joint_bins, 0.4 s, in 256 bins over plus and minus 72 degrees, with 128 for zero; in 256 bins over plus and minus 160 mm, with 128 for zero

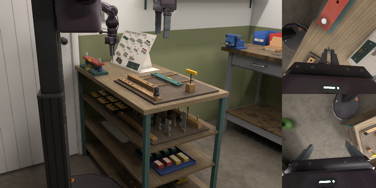R joints 11 129 -3 129 -70 35 130, 336 -371 1235, 0 0 -100, 0 100 0, 110. L joints 78 110 -107 101 -62 -1 42, 232 574 975, 0 0 -100, 62 79 0, 11. Torso joints 882. Base. Camera 80 -1381 1361, 17 93 -33, 98 -17 1

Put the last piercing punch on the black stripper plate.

128 128 128 128 128 129 128 254 136 142 124 110 124 135 164 0 127 128 128 128
